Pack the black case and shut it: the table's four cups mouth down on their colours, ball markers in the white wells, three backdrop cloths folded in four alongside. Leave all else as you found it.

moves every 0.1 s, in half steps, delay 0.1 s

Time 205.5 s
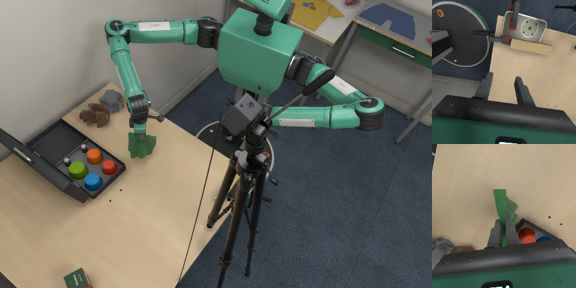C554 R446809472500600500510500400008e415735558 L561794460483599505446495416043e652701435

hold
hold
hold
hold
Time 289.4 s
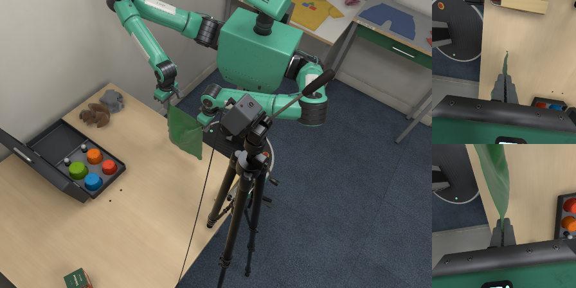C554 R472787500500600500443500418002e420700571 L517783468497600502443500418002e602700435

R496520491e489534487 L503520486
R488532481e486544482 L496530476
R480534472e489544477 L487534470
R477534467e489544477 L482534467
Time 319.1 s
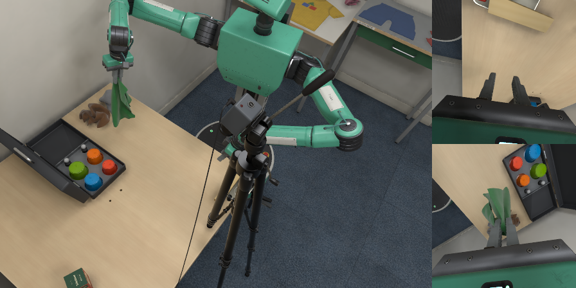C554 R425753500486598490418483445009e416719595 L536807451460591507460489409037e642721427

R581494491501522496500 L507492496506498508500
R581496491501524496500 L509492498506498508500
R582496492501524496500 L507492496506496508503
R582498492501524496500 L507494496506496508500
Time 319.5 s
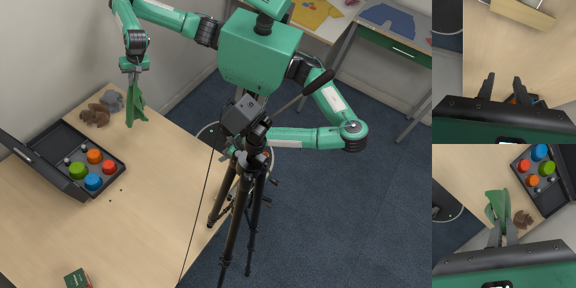C554 R442753498486599493410485460003e416714588 L537806450455589510462491408040e648723428

R580498493501524496500e507462454 L507494496506496510500
R580498493500524498500 L509494496506496510500
R582496492500524498500 L509492496506496508504
R582498494501524496500 L507492498506496508500
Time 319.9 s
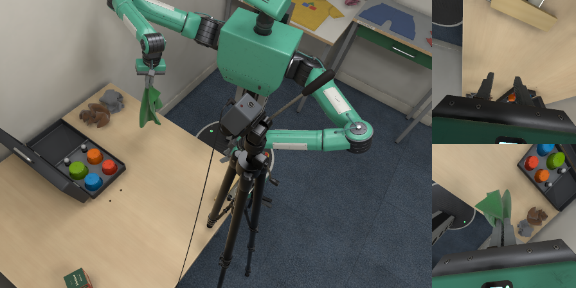C554 R458753496487599496404487476003e418706578 L539805449449585513465493406044e653726429

R578498493501524496500 L505492495506496508500
R567498494501520496500 L505494497504498507500e517504504
R550498496500514498500e513474464 L505496497503498505500
R527498501500508498500e509484482 L504496501
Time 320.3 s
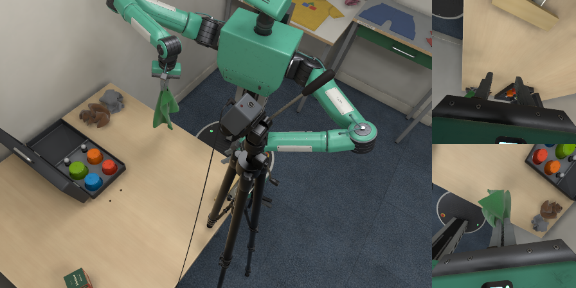C554 R472753495489599498401489490003e421700569 L540804448445582514467495406044e657727430

R510498502
hold
hold
hold
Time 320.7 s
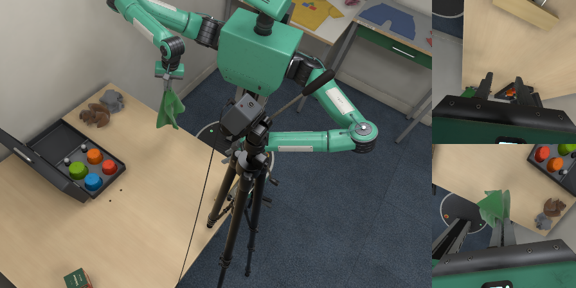C554 R473753495489599499401489491003e421699568 L540804448445582515468495406044e657727430

hold
L500500502
R500500502
hold
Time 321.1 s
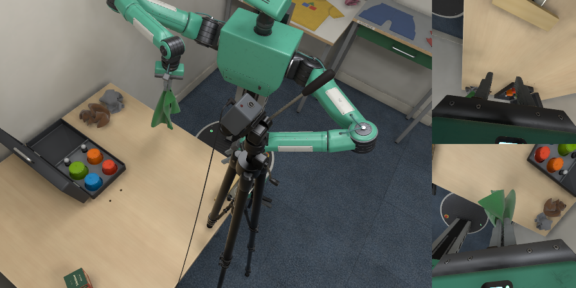C554 R473753495489599499401489491003e421699568 L540804448445582514468495406044e657727430

hold
L501498502
hold
hold
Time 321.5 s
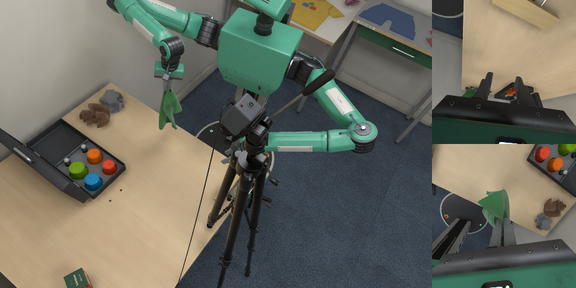C554 R473753495489599499401489491003e421700568 L540804448445582514468495406044e657727430

hold
R502498500
R502498499 B499500499
R503498495500498500500 B499500497
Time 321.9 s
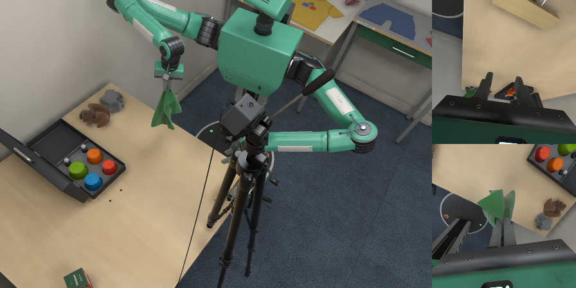C554 R473753494489599499401489491003e421699568 L540804448445582515468495406044e657727430

R507498489 B498500495
R506498485500496500500 B497500493
R507498479500496500500 B495500491
R510498476498496500500 B494500488
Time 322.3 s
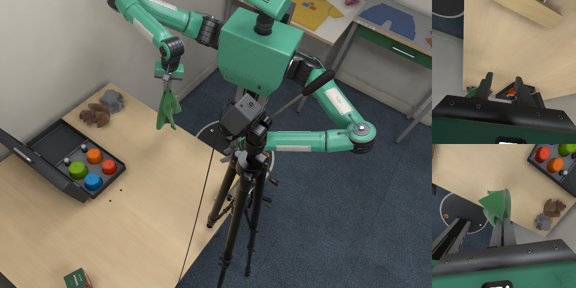C554 R473753494489599499401489491003e422699569 L538804450445582516466495406044e655727430

R511498472498496500500 B493500487
R512498468500494500500 B493499485
R514498462500492500500 B492499483
R513498458500492500500 B492500482
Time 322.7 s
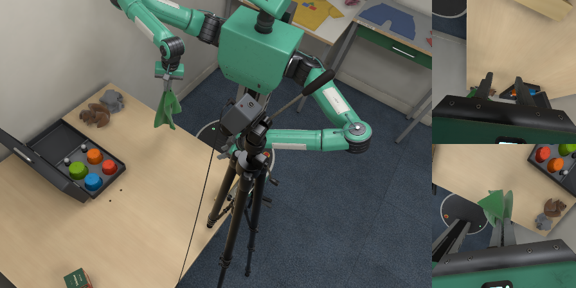C554 R473753494490599499401490491003e425697571 L534804454446582518462495408044e650727429

R513498458498492500500 B491500481
R518498453498492501500e516486452 B490500479
R518500453500492502500 B489500478
R517498449500490500500 B489500477
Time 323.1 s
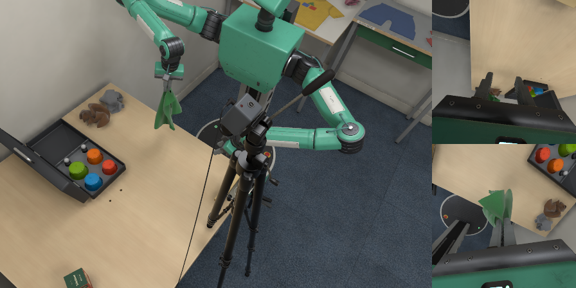C554 R473753494489599499401489491003e430694574 L529804461447582521456495410044e643727429

R518498447500490500500 B489499476
R518498445498490500500 B488499476
R518500445498490500500 B488500475
R518498445498490500500 B488500475
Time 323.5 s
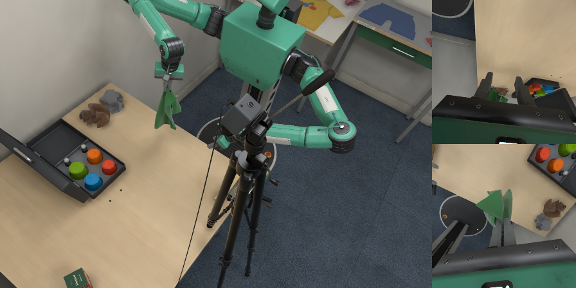C554 R473753494490599499401490490003e436694577 L524804469449582525450495413044e636727429

R520498443500490500500 B488500474
R520498443500490500500 B488500475
R518498445498490500500e522496444 B488500475
R518498447498490500500 B488499476
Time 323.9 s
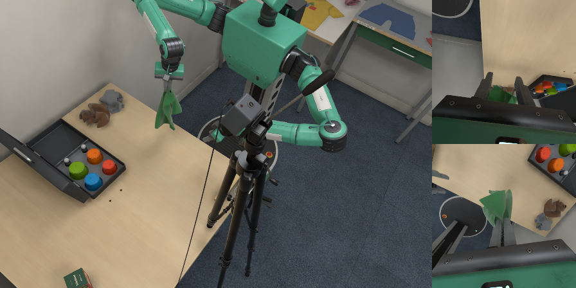C554 R473753494490599499401490491003e442694580 L519804478451582529444495417044e627727429

R517498449500492502500 B489499477
R517498451500492502500 B489500477
R516498452498492500500 B489500478
R516500452498490500500 B490500479
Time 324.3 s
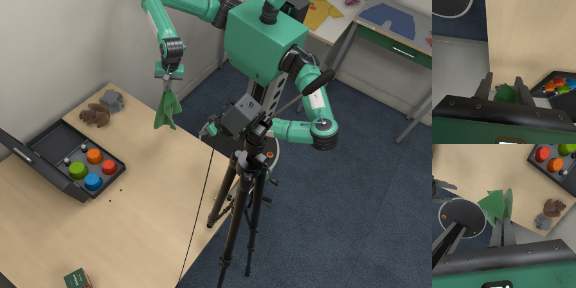C554 R473753494490599499401489491003e449694583 L515804486453582532438495421044e620727431

R515500458500492500500 B491500480
R514498462500492500500 B491500482
R513498464500494500500 B492499484
R512498468498494500500 B493499485
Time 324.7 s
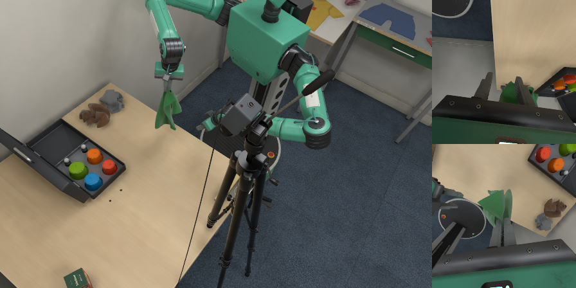C554 R473753494490599499401490491003e454695585 L512804493454582534434495425044e614727432

R509498471498494500500 B494500486
R506500477 B494500488
R507498481500496502500 B495500491
R506498485 B496500493
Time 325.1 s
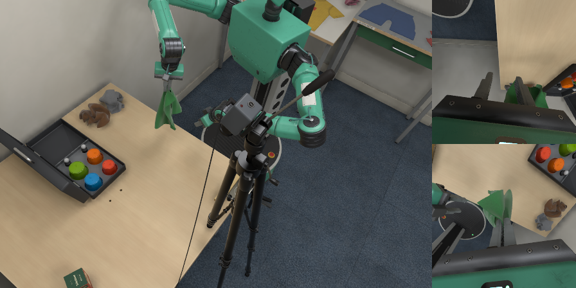C554 R473753494490599499401490491003e458696586 L511804497456582536432495427044e610727433

R506498491 B498500494
R503498495 B499500496
hold
hold
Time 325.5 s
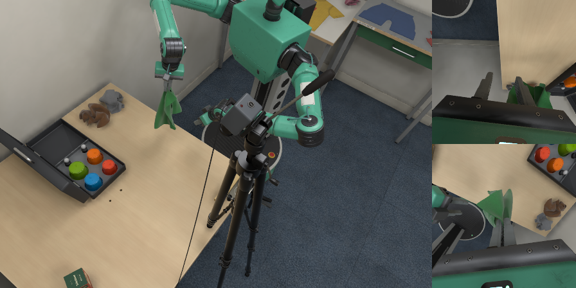C554 R473753494489599499401489491003e459696586 L510804499456582536431495428044e609727433

hold
hold
hold
hold
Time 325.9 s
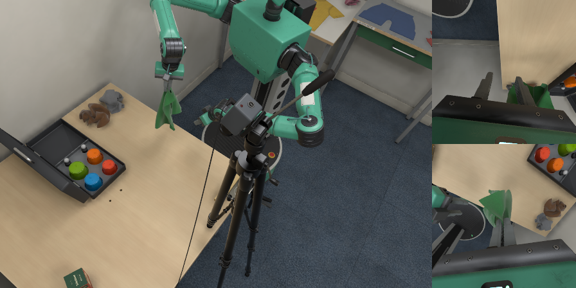C554 R473753494489599498401489491003e459696586 L510804499456582536431495428044e609727433

hold
hold
hold
hold
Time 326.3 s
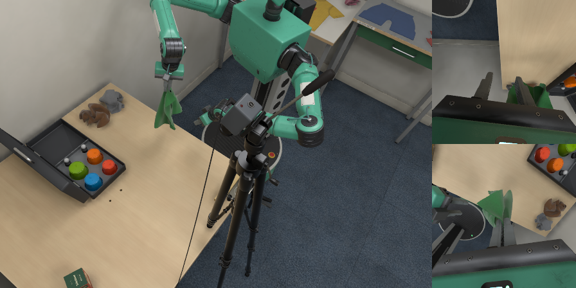C554 R473753494489599498401489491003e459696586 L510804499456582536431495428044e609727433

hold
hold
hold
hold
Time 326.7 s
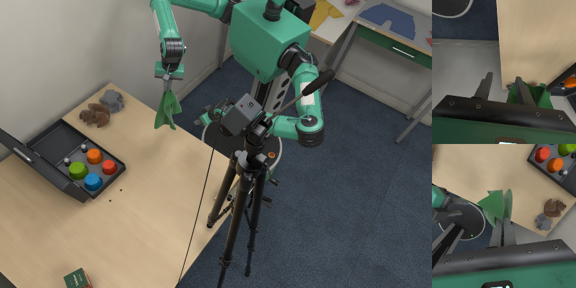C554 R473753494489599498401489491003e459696586 L510804499456582536431495428044e609727433

hold
hold
L500500490505498505503
L500500475512498511504
L501502457520496517500
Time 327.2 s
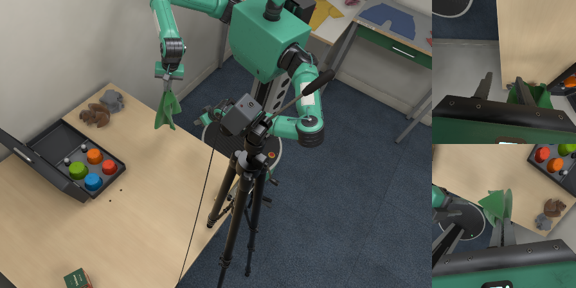C554 R473753494489599498401489491003e459696586 L510804497454580538432495427048e613729432

L499502448526494521500
L498504444525494523500
L493502445525494523500
L486500449525494525500
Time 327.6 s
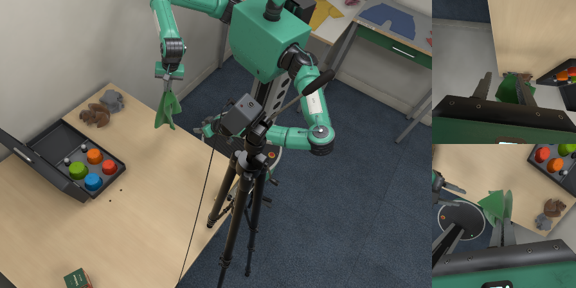C554 R473753494489599498401489491003e459696586 L509805486442565549434498425048e627743432

L476498455524494527500
L469496461522494528500
L466494465520492528500
L472494472517494523500
